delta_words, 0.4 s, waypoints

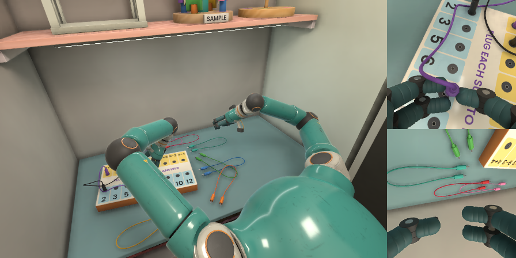R 108 525 846, -53 72 44, -80 -26 -54, 22, tips 0 -20 129, 12 19 131, -12 19 131. L -236 621 644, -51 82 -26, -49 -4 87, 6, tips 0 13 130, 12 -12 132, -12 -8 130. Base. Camera 716, -2 54 84, 100 4 0

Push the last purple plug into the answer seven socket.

R right 0 close 1t500501499i500500500m500500500 L down 24 tipaway 0 close 3t500499499i500503498m500500500
